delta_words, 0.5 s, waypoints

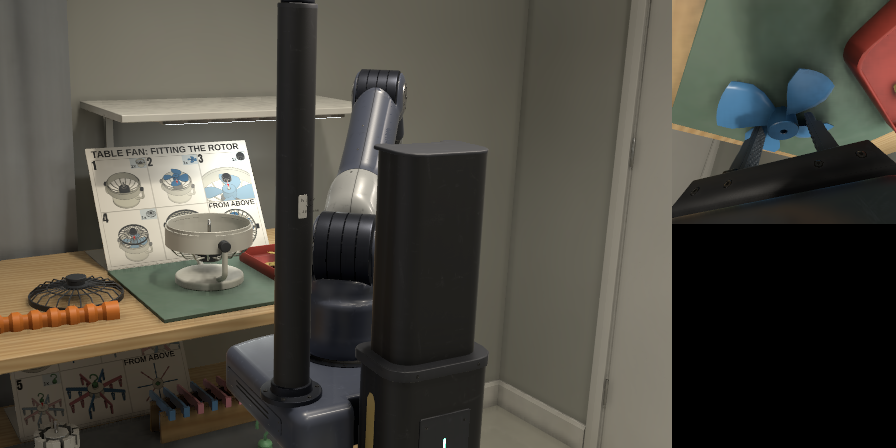R 138 541 1936, 0 90 44, -100 0 1, 59. Base. Camera 1416, 1 24 97, 100 -3 0

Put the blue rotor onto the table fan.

R up 1 close 52 B500500500
